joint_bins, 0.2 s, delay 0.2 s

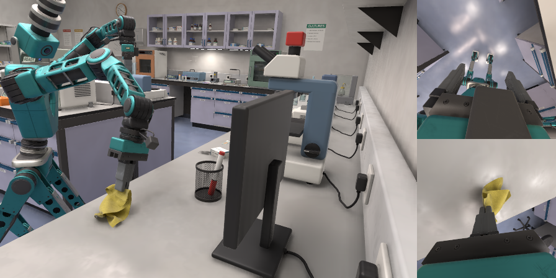R joints 110 15 117 71 40 62 -16, 364 -623 63, -24 -19 -95, -74 -60 30, 2. L joints 132 8 -101 75 -49 98 -114, 410 -11 316, 0 0 -100, 0 -100 0, 94. Torso joints 153. Camera 363 -1320 388, 31 91 -27, 95 -30 5

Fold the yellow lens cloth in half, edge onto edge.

118 122 128 120 127 132 141 0 128 128 128 128 128 128 128 255 128
